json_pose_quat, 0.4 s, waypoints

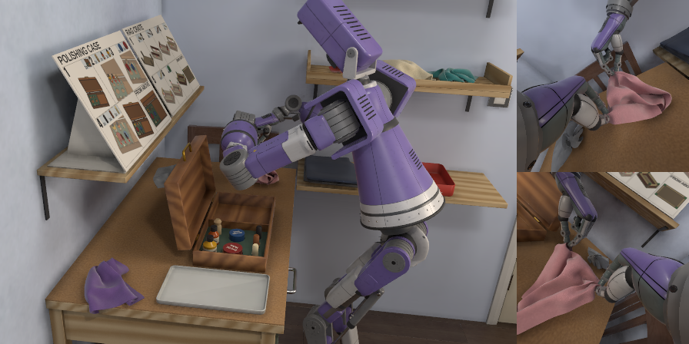R 535 -206 130, 18 20 -96, 69 67 27, 0, tips 16 40 123, 18 55 124, 7 45 62, -10 43 56. L 512 -63 131, 10 -12 -99, -61 78 -15, 0, tips 16 -40 123, 19 -54 124, 6 -45 63, -10 -43 56. Base. Camera -390 1459 826, 44 -81 -39, -87 -50 5
{"right": {"position": [0.535, -0.206, 0.130], "rotation": [0.046, 0.385, 0.913, 0.129], "gripper": 0.000, "thumb": [0.016, 0.040, 0.123], "index": [0.018, 0.055, 0.124], "middle": [0.007, 0.045, 0.062], "ring": [-0.010, 0.043, 0.056]}, "left": {"position": [0.512, -0.063, 0.131], "rotation": [0.027, -0.325, 0.943, -0.073], "gripper": 0.000, "thumb": [0.016, -0.040, 0.123], "index": [0.019, -0.054, 0.124], "middle": [0.006, -0.045, 0.063], "ring": [-0.010, -0.043, 0.056]}, "base": [0.000, 0.000, 0.000]}

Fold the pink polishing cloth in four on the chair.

{"right": {"position": [0.524, -0.199, 0.166], "rotation": [0.066, 0.350, 0.915, 0.191], "thumb": [0.018, 0.056, 0.117], "index": [0.019, 0.040, 0.118], "ring": [-0.010, 0.043, 0.055]}, "left": {"position": [0.484, -0.053, 0.166], "rotation": [0.034, -0.338, 0.936, -0.093], "thumb": [0.018, -0.055, 0.117], "index": [0.020, -0.038, 0.117], "middle": [0.006, -0.044, 0.064], "ring": [-0.010, -0.042, 0.056]}}
